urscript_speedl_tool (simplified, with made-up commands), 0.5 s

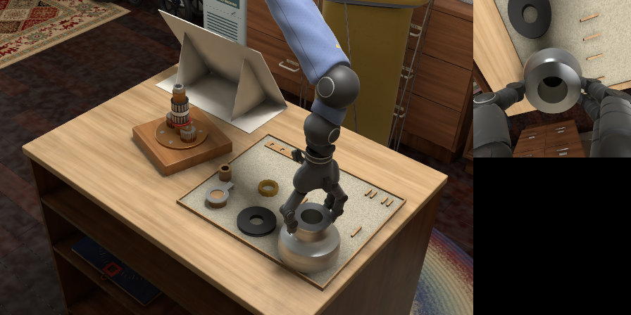R 180 1061 1106, -1 100 0, 87 1 49, 79, tips 0 -54 177, 15 49 178, -15 48 178. Base. Camera 1175, 0 62 78, 100 0 0

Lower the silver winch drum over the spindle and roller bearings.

speedl(in_tool([0.018, -0.003, -0.025, 0.00, 0.00, 0.00]), a=5)
rq_move(149)
set_thumb([0.000, 0.000, 0.000])
set_index([0.000, 0.000, 0.000])
set_middle([0.000, 0.000, 0.000])
set_base([0.000, 0.000, 0.000])
